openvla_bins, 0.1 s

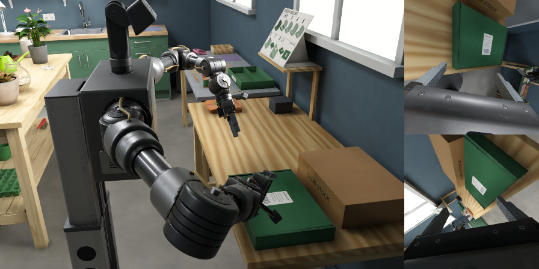R 181 174 1111, 41 12 90, -42 90 7, 110. L 136 -11 1516, 31 93 -17, -3 -17 -99, 110. Base. Camera 1658, -2 -91 -41

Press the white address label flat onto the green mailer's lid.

done
